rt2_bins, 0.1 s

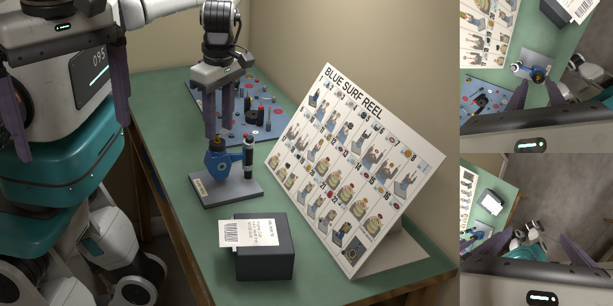R 243 -279 405, 0 0 -100, -63 -78 0, 128. L 340 149 168, 0 0 -100, -47 -88 0, 46. Base. Camera 552 -786 757, -16 81 -56, 98 20 1

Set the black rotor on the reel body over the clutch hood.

0 128 128 128 128 128 128 0 130 142 131 128 128 130 164 128 128 128
